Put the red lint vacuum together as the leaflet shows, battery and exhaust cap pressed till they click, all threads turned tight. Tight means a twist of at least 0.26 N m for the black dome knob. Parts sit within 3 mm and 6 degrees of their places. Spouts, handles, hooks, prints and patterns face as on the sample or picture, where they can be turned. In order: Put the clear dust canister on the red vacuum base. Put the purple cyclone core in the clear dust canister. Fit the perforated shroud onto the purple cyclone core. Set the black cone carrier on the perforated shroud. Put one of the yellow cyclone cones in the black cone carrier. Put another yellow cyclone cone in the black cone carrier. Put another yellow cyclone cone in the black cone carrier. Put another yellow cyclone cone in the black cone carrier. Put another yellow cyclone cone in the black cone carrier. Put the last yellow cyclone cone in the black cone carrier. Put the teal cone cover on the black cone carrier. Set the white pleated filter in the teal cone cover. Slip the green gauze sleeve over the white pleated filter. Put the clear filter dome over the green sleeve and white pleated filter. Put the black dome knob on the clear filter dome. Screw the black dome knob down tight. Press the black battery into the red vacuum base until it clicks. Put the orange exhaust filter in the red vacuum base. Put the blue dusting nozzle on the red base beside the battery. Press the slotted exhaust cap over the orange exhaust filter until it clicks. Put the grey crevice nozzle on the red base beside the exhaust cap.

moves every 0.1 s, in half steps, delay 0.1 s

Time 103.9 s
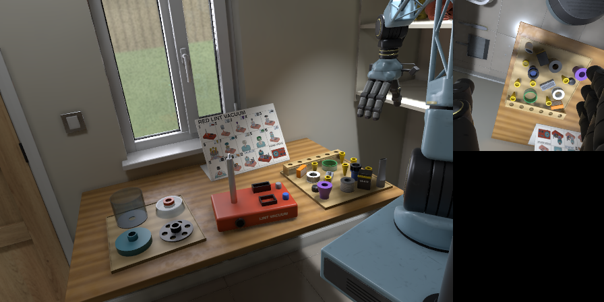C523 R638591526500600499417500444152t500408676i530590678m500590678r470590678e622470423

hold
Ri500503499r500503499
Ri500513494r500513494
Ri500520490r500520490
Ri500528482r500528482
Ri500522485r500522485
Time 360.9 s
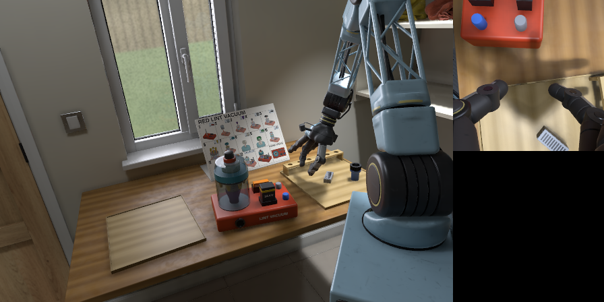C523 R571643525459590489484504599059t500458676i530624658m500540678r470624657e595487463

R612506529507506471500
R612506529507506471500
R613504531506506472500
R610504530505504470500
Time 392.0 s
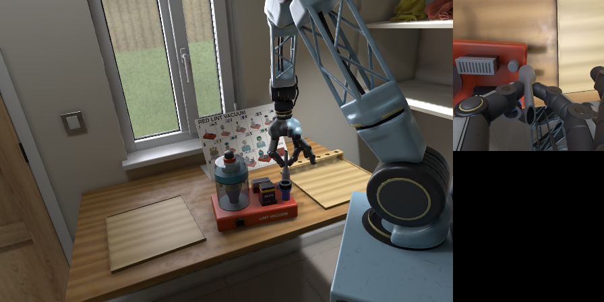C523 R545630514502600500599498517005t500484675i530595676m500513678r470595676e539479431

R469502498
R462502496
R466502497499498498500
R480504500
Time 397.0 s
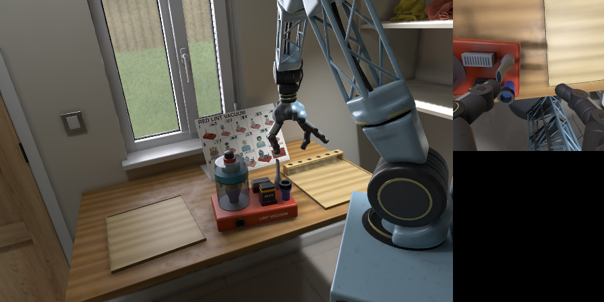C523 R550616516502600500598498517079t500448676i530625657m500550678r470625657e546475425

done
